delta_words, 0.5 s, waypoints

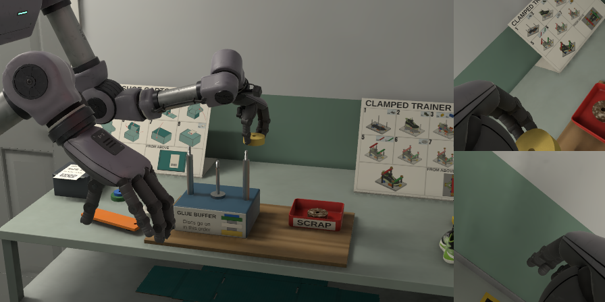R -140 374 782, 0 100 0, 97 0 -25, 96, tips 15 -12 123, 26 105 124, 5 106 125, -16 106 122, -40 102 103. L 70 498 1546, 0 100 0, -57 0 -82, 46, tips 15 -15 125, 23 -76 126, 5 -75 125, -12 -42 56, -28 -39 51. Base. Camera 763, 0 33 94, 100 0 0

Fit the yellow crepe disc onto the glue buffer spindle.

R right 1 up 1 near 1 tipaway 0 L right 1 up 1 near 1 tipaway 0 close 15t501485498i499508499m500508498r500500500l500500500 B401494500
